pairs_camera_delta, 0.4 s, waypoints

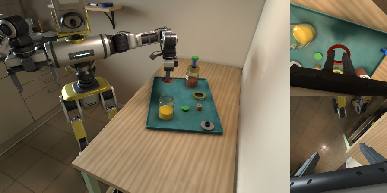R -402 -46 663, 2 82 58, 88 -28 37, 110. L 122 -97 948, 2 81 58, 8 -58 81, 21. Base. Camera 616, -2 -82 -58

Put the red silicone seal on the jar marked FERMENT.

R: position x=+0 y=+0 z=+0 | L: position x=-13 y=+35 z=-94 rotation rx=-0.4 ry=-8.4 rz=-5.7 grip=+2 | base forward=+0 left=+0 turn_left=+0.0
